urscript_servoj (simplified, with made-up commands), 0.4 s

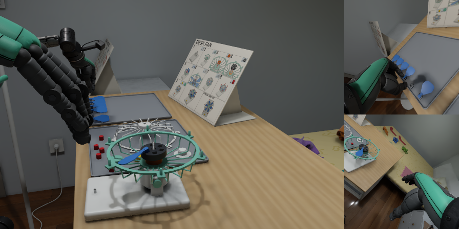R joints 105 79 -50 126 -80 90 -154, 419 -239 322, 0 0 -100, 91 42 0, 96, tips 15 -12 123, 21 106 124, 4 106 125, -13 107 122, -28 104 102. L joints 110 133 -91 123 53 -83 79, 248 644 124, 7 0 -100, -5 -100 0, 6, tips 15 -32 124, 16 -62 126, 6 -44 74, -10 -40 66, -22 -39 60. Torso joints 160. Base. Camera 574 -510 442, -2 94 -34, 100 2 -1
right: servoj([1.8371, 1.3730, -0.8704, 2.1951, -1.4010, 1.5642, -2.6944])
right: rq_move(0)
right: set_thumb([0.015, -0.012, 0.123])
right: set_index([0.021, 0.106, 0.124])
right: set_middle([0.004, 0.106, 0.125])
right: set_ring([-0.013, 0.107, 0.122])
right: set_little([-0.028, 0.104, 0.102])
left: servoj([1.9112, 2.3299, -1.5866, 2.1510, 0.9261, -1.4522, 1.3779])
left: rq_move(238)
left: set_thumb([0.015, -0.032, 0.124])
left: set_index([0.016, -0.062, 0.126])
left: set_middle([0.006, -0.044, 0.074])
left: set_ring([-0.010, -0.040, 0.066])
left: set_little([-0.022, -0.039, 0.060])
set_torso([0.160])
set_base([0.000, 0.000, 0.0000])

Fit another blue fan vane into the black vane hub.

right: servoj([1.8377, 1.3740, -0.8695, 2.1948, -1.3997, 1.5651, -2.6953])
left: servoj([1.8738, 2.2105, -1.6512, 1.9213, 0.8762, -1.5463, 1.5736])
left: set_index([0.016, -0.063, 0.125])
left: set_ring([-0.010, -0.040, 0.065])
left: set_little([-0.021, -0.039, 0.060])
